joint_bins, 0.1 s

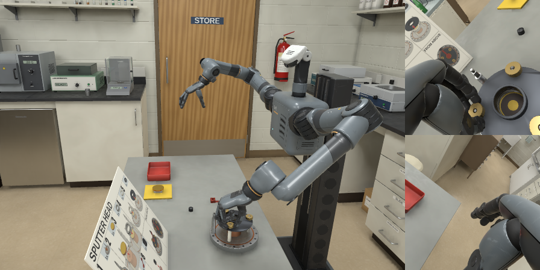R joints 72 101 -50 111 -88 71 -147, 521 -273 290, 0 -1 -100, 100 0 0, 96, tips 17 -13 122, 29 106 123, 6 107 125, -18 107 121. L joints 54 121 -92 101 -24 28 113, 453 512 90, 1 0 -100, -96 28 -1, 16, tips 16 -28 123, 25 -62 125, 6 -59 124, -14 -42 56. Torso joints 557. Base. Camera 636 1342 681, -10 -94 -33, -99 10 2

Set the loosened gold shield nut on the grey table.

128 128 128 128 128 128 128 255 128 128 128 128 128 128 128 128 128 128 128 128 125 129 132 130 123 125 137 3 128 128 128 128 128 128 128 128 128 128 128 128 128 128 128 128
